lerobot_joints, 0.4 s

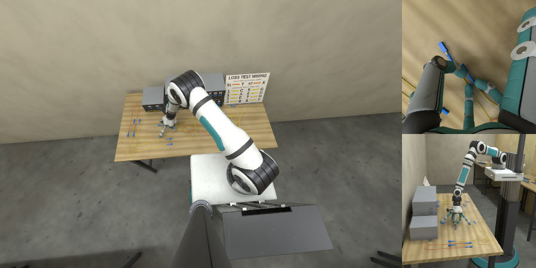R joints -36 67 87 -136 -17 -82, 524 402 5, 7 30 -95, -22 -93 -30, 23, tips 0 -20 133, 113 -37 129, 12 16 133, -11 16 132, -113 -37 129. Torso joints 867. Base. Camera 2 184 950, 41 -3 -91, -8 -100 0
{"j1.pos": -36.2, "j2.pos": 67.4, "j3.pos": 86.8, "j4.pos": -135.6, "j5.pos": -16.7, "j6.pos": -82.4, "grip.pos": 15, "thumb_x.pos": 0.0, "thumb_y.pos": -20.0, "thumb_z.pos": 133.0, "index_x.pos": 113.0, "index_y.pos": -36.5, "index_z.pos": 129.0, "middle_x.pos": 11.6, "middle_y.pos": 16.1, "middle_z.pos": 132.6, "ring_x.pos": -11.2, "ring_y.pos": 15.5, "ring_z.pos": 131.8, "little_x.pos": -113.0, "little_y.pos": -36.7, "little_z.pos": 129.0, "t1.pos": 866.7, "forward.pos": 0.0, "left.pos": 0.0, "turn_left.pos": 0.0}

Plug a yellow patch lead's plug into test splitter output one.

{"j1.pos": -36.0, "j2.pos": 67.7, "j3.pos": 86.7, "j4.pos": -133.8, "j5.pos": -16.8, "j6.pos": -84.8, "grip.pos": 8, "thumb_x.pos": 0.0, "thumb_y.pos": -14.7, "thumb_z.pos": 133.0, "index_x.pos": 113.6, "index_y.pos": -36.6, "index_z.pos": 128.4, "middle_x.pos": 8.5, "middle_y.pos": 11.9, "middle_z.pos": 132.6, "ring_x.pos": -9.2, "ring_y.pos": 12.5, "ring_z.pos": 132.7, "little_x.pos": -113.1, "little_y.pos": -36.8, "little_z.pos": 128.7, "t1.pos": 866.5, "forward.pos": 0.0, "left.pos": 0.2, "turn_left.pos": 0.0}
